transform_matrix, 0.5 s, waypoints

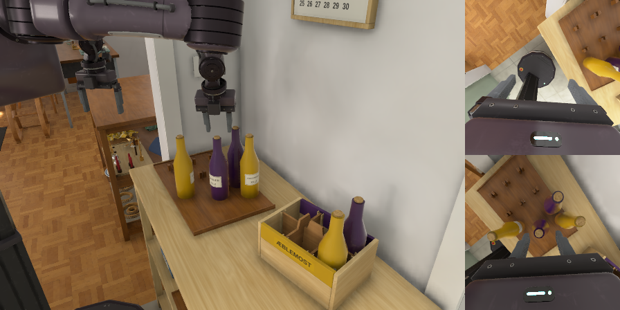R 491 -223 264, 21 14 -97, 58 -81 1, 53. L 305 109 303, 0 0 -100, 49 -87 0, 110. Base. Camera -167 -887 660, 65 60 -47, 67 -74 -3
right matrix: 0.786 0.581 0.211 0.491 0.563 -0.814 0.145 -0.223 0.256 0.005 -0.967 0.264; gripper: 0.053
left matrix: 0.869 0.495 -0.005 0.305 0.495 -0.869 0.001 0.109 -0.004 -0.003 -1.000 0.303; gripper: 0.110
base: 0.000 0.000 0.000

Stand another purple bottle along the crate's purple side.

right matrix: 0.774 0.597 0.209 0.494 0.578 -0.802 0.151 -0.211 0.258 0.004 -0.966 0.263
left matrix: 0.869 0.494 -0.004 0.305 0.494 -0.869 0.000 0.108 -0.004 -0.002 -1.000 0.304
